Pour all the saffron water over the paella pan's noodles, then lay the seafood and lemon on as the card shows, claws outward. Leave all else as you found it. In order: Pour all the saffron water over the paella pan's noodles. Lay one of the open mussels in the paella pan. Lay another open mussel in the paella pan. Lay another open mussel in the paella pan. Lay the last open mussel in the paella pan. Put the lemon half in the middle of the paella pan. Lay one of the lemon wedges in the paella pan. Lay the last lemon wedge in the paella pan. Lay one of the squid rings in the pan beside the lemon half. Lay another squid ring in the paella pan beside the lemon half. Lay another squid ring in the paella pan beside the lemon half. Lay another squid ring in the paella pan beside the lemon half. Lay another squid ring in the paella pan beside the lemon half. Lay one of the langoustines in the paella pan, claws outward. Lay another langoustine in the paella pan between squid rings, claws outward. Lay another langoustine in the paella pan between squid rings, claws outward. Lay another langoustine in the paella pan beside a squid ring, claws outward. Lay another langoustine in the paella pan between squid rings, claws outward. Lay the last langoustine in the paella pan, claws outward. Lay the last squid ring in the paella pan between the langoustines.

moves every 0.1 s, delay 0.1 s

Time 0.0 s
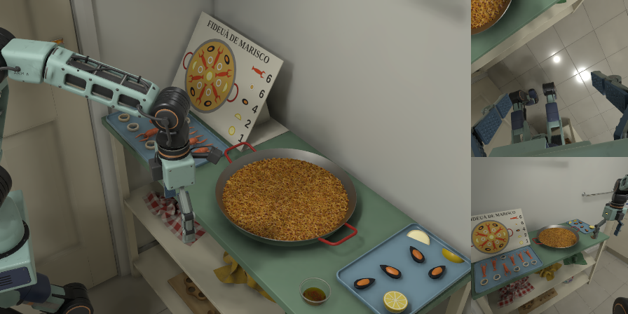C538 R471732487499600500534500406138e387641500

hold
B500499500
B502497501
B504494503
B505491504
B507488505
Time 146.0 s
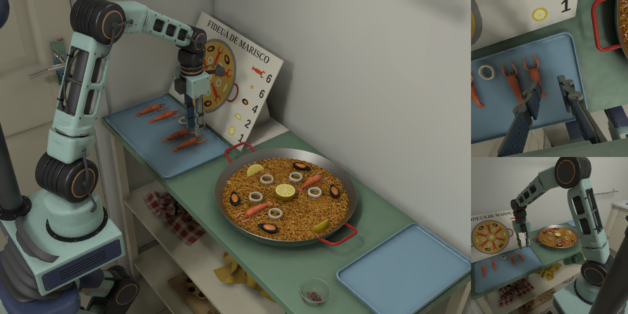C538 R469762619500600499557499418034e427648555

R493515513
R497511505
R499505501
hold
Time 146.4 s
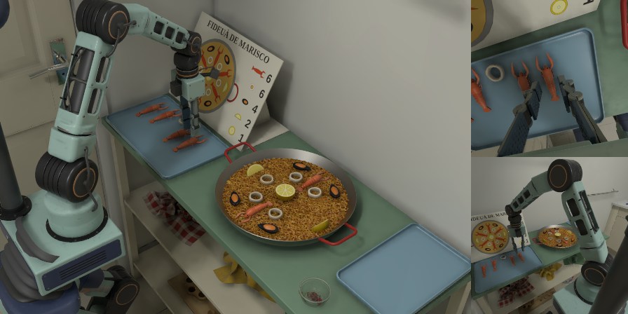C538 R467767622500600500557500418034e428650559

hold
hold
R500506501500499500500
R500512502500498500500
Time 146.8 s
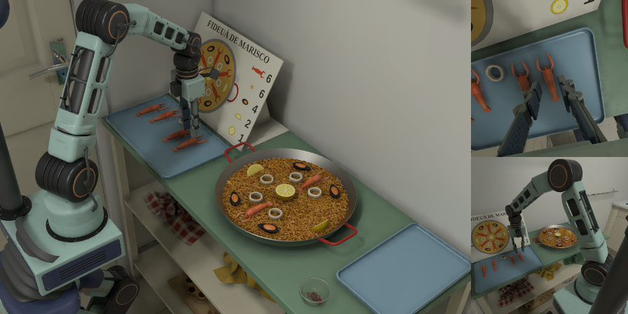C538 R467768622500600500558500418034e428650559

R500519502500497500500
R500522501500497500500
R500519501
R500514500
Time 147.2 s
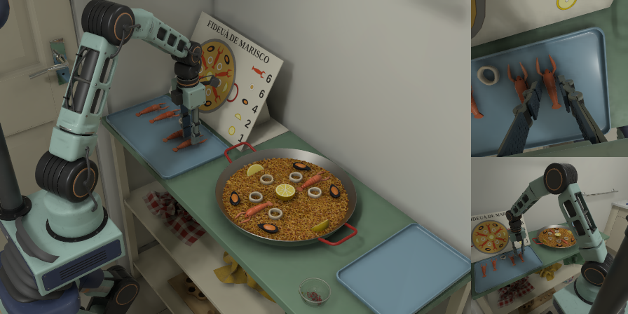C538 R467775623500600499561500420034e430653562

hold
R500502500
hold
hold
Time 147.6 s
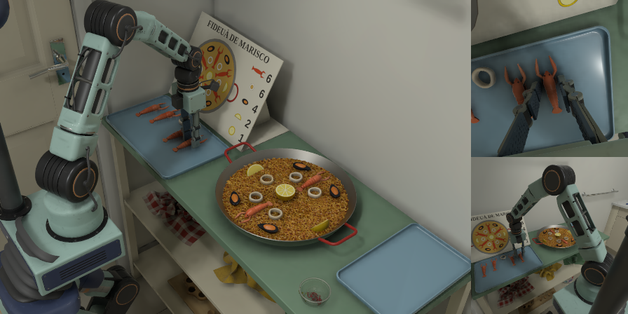C538 R467778623500600500561500420034e431654563

R499500500500500500480
hold
R500500500
hold
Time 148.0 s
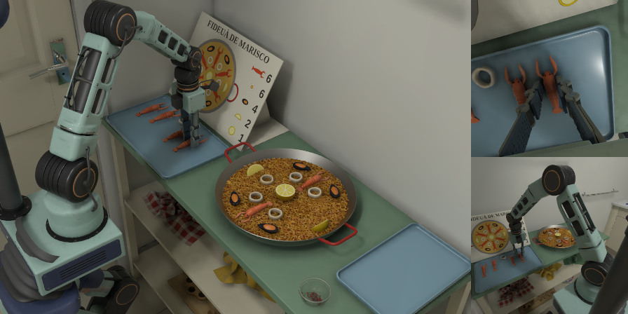C538 R467778623500600500561500420021e431654563

hold
hold
R500497500500500500495
R500491500
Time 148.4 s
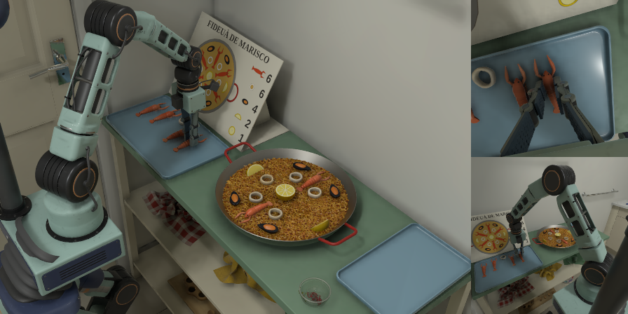C538 R467777623500600500561500420018e431654563

R502481499
R505472496500498500500
R513467491500494500500
R524469485500488500500
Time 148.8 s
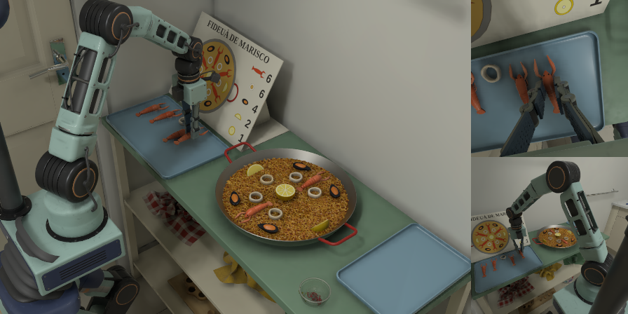C538 R470766621500600500564500423018e429650558

R532476480500484500500
R536483478500483500500
R537489477499482500500
R539493477499481500500
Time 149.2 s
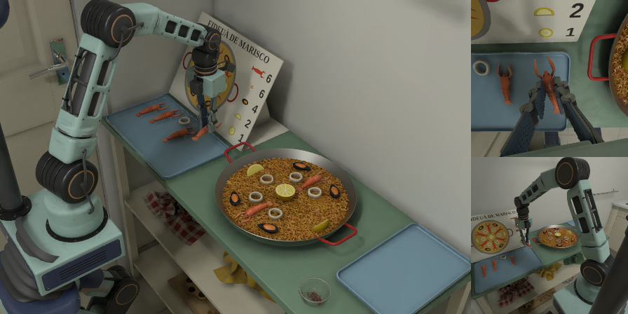C538 R485758612500600500581501442018e434649551

R539496477500482499500
R538498476500482499500
R539500475499481499500
R539501476499482499500
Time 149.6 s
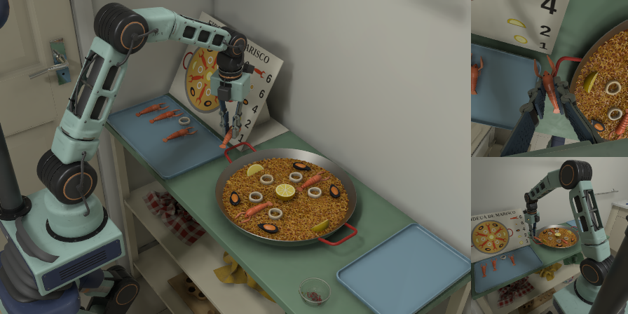C538 R500757603500600500593500464018e440650549

R538502477500482499500
R538504477500482499500
R538507477500482500500e521511496
R536510478500483500500
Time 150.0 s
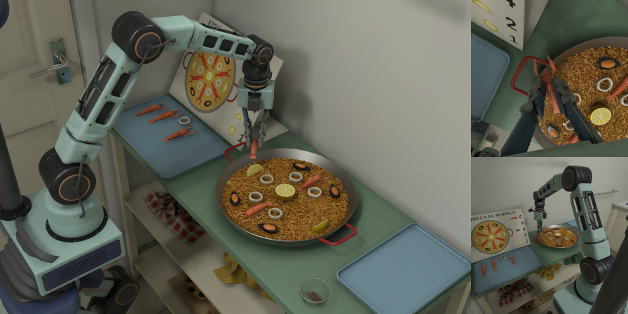C538 R517758593500600500600500490018e449654546

R533514479500485499500
R527520483500489499500
R519523488500493499500
R509524495500497499500
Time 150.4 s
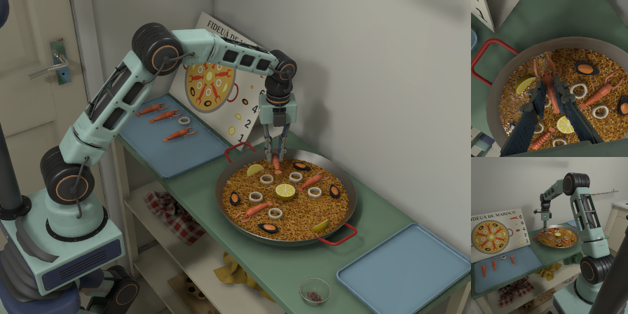C538 R530767585499600500599501511018e460662545

R503520499
R500515500
R500508500
R500503500
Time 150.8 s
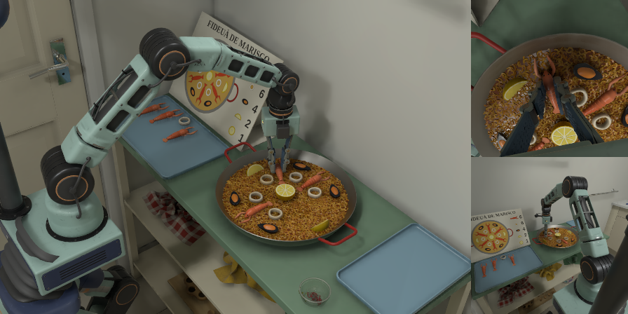C538 R531774584500600500599500512018e463664545

hold
hold
hold
R500500500500500500516
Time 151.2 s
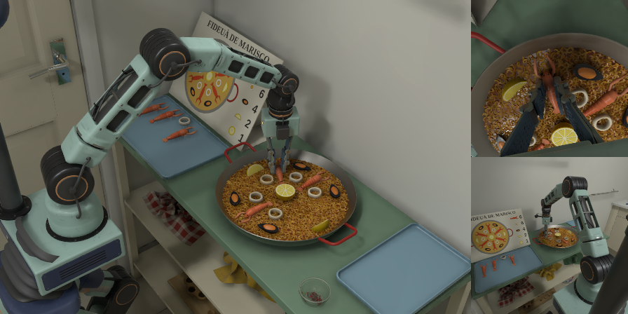C538 R531774584500600500599500512018e463664545

hold
hold
hold
hold
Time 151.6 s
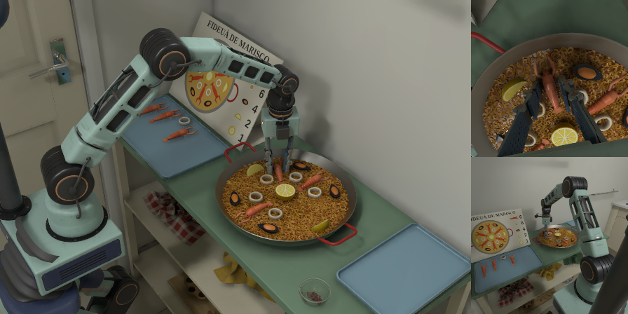C538 R531774584500600500599500512034e463664545

hold
R500496500
R500490500
R496481503
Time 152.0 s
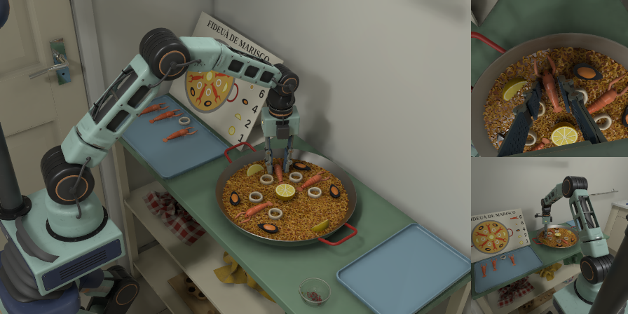C538 R531772584500600500599500512034e462663545

R490472507500502500500
R480470514500506500500
R469476522500513500500
R462484526500517501500
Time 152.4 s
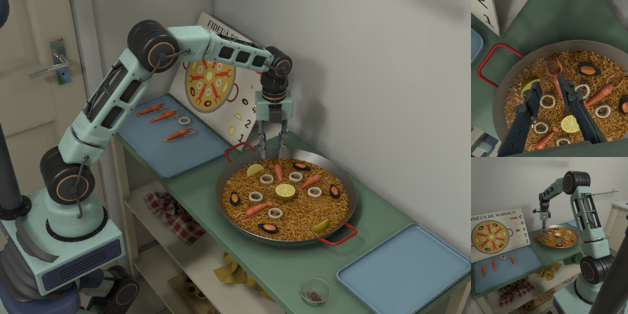C538 R523760590501600500600499502034e454657546

R460490528500519501500
R461494528500519501500
R460497529500519501500
R460498528500519501500
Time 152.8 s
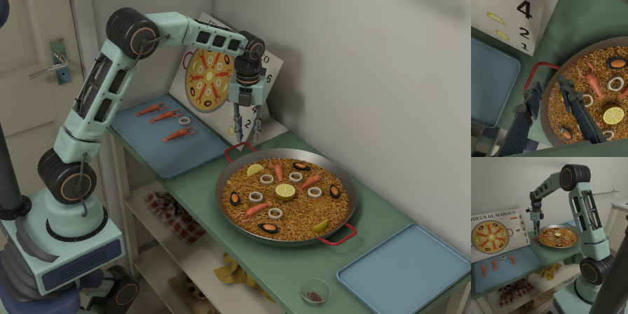C538 R507757601500600500597500477034e446653548

R459499528500519500500
R459500528500519500500
R460500528500519501500
R460501528500520501500
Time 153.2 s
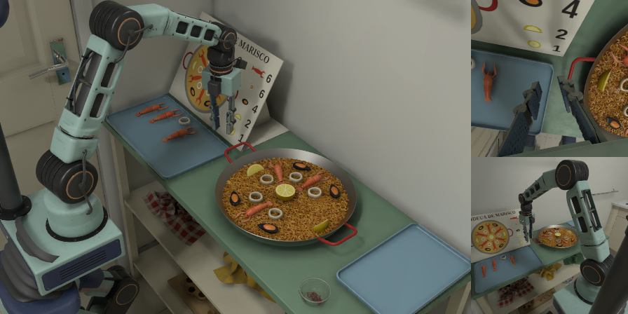C538 R490757613501600500587499450034e437650552

R460503529501520501500
R460504528501519501500
R460506527500519501500
R462510527500518501500
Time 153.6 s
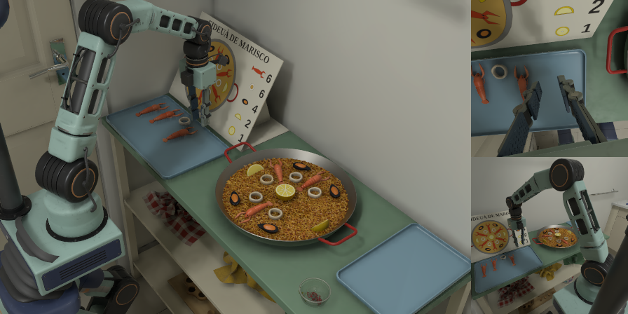C538 R470759626500600500565500424034e428650559

R467515524501514500500
R476517517501509500500
R486516509500505501500
R495512504
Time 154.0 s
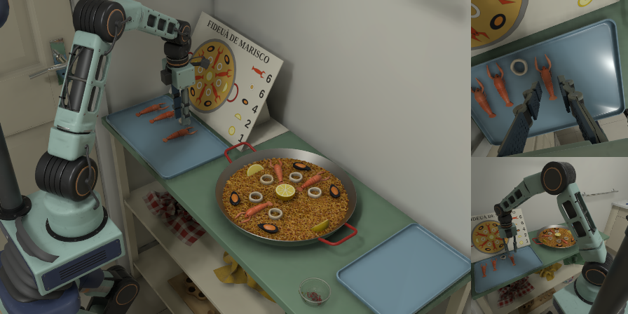C538 R459765634500600500553499415034e425652564

hold
hold
hold
hold
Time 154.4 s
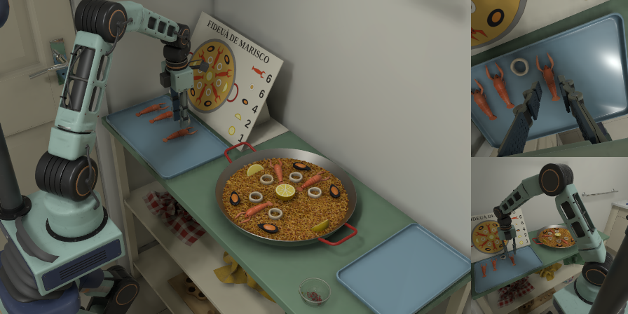C538 R459767634500600500553500415034e425653565

R500506501500499500500
R499513502500497500500
R500520502500497500500
R500522501500497499500
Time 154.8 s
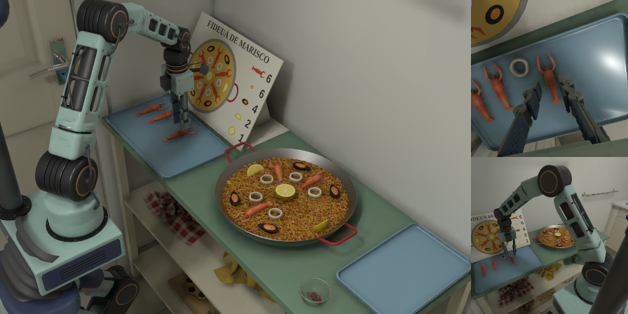C538 R458771635500600500555500416034e426654566

R500519500
R499513500
R500506500
hold
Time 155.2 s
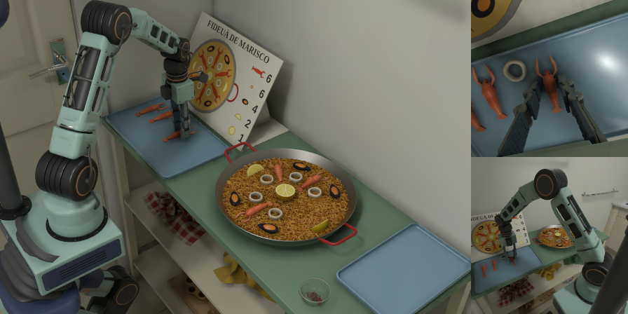C538 R458778635500600500557499418034e427657570

hold
hold
R500500500500500500480
hold
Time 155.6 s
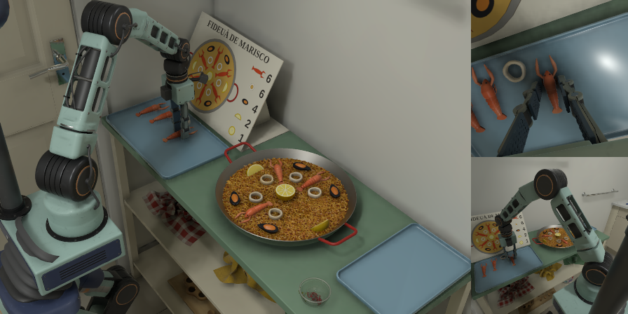C538 R458778635501600500557499418033e427657570

hold
hold
hold
hold
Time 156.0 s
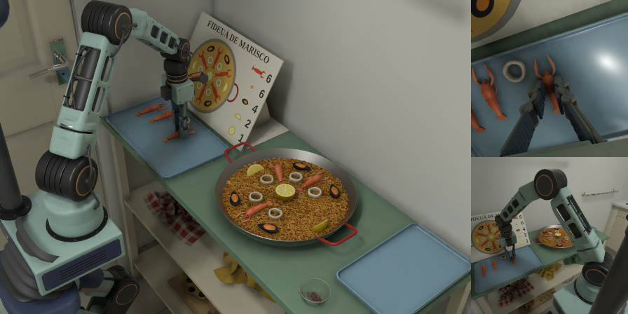C538 R458778635501600500557499418018e427657570

R500497500500500500495
R500491500
R502481498
R505471496500501500500
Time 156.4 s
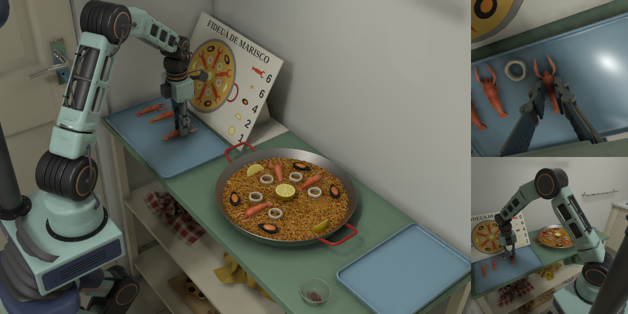C538 R458775635501600500557499418018e427656569

R513467489500503501500
R523469479500505501500
R532474471500508500500
R537482467500511500500
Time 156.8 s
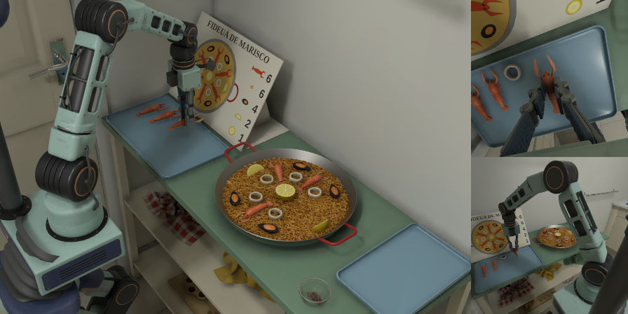C538 R468760626500600500550500413018e427650559

R539489466499512500500
R540494464499512500500
R540497465500512500500
R540499464500512500500
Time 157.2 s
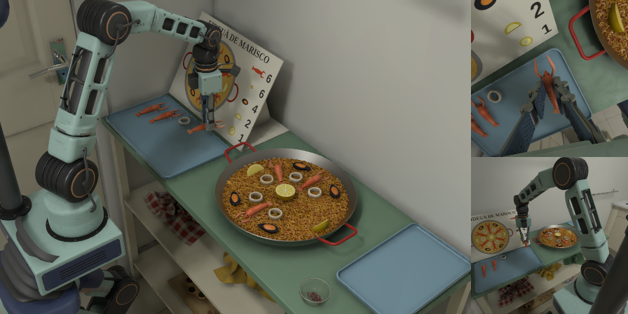C538 R485757611500600500533500406018e431648553

R540500464499512500500
R539500465499512499500
R540500465500512499500
R540500464500512500500
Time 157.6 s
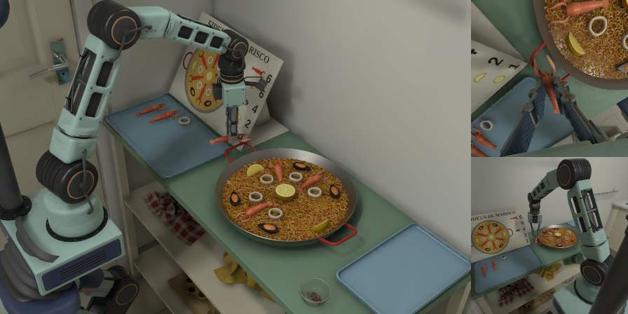C538 R501757598500600500518500402018e435649551

R541500463500513500500
R541500464500513499500
R540500464500512499500
R540500464500512499500
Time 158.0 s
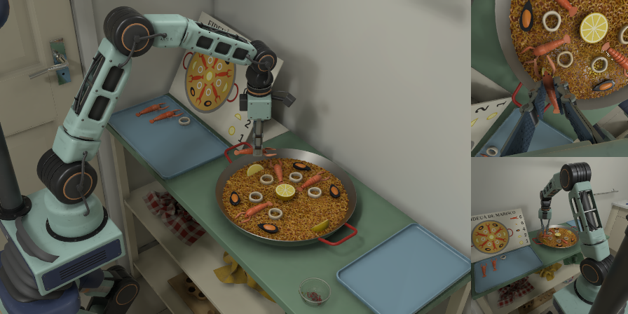C538 R521757580500600500497500400018e446653548

R541500464500512499500
R540501465500512500500
R540502464499513500500
R540504464499512500500
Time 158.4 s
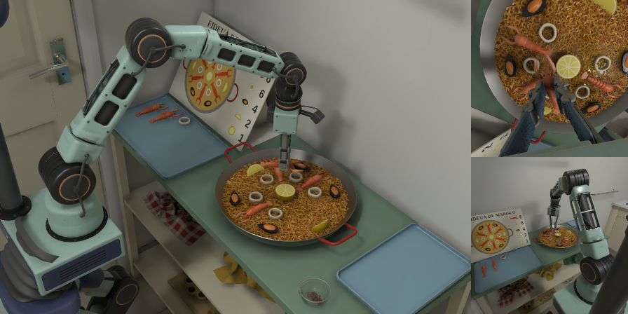C538 R536757567499600500480500402018e454657546

R539507466500511499500
R538511466500511499500
R533515471500509499500
R526521477500505499500
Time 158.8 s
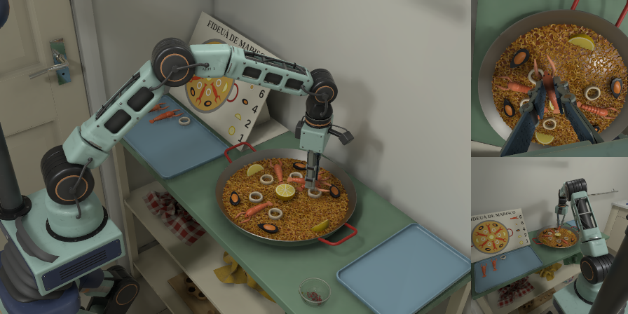C538 R555762551499600500463499407018e470670542

R518524484500502499500
R509524493500501499500
R502520499
R500515500
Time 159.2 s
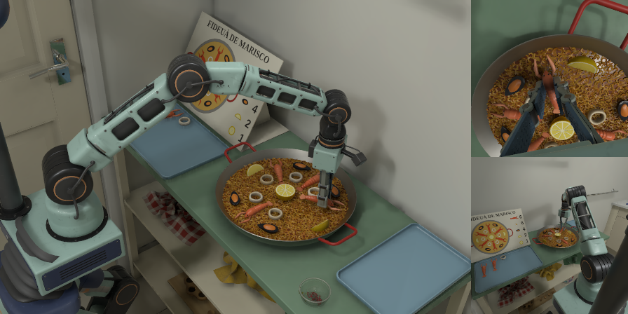C538 R559771546500600500461500408018e475676541

R500508500
R500503500
hold
hold
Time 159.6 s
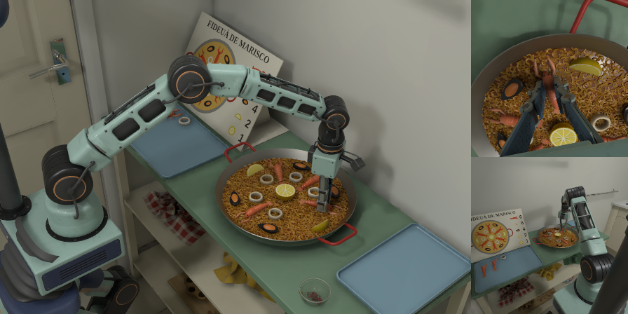C538 R559774546500600500461500408018e476677541

hold
R500501500500500500516
hold
hold
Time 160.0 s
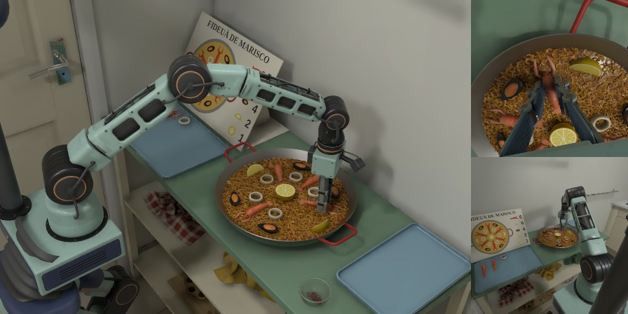C538 R559774547500600500461500408025e476677541

hold
R500497500
R500491500
R497481502
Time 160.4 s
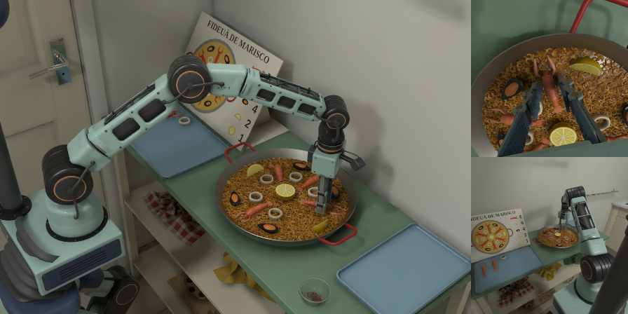C538 R559772546500600500461500408034e475676541

R493473507
R484470516500499500500
R474474527500497500500
R465481534500494501500
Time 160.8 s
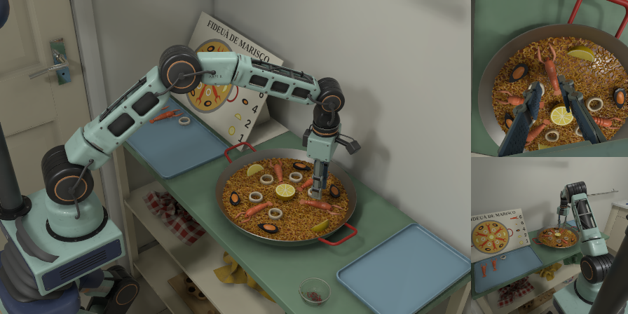C538 R555762551501600500462500408034e471671542

R462488537500492501500e470478515
R462493538500491501500
R462496538500491500500
R462499537500491500500
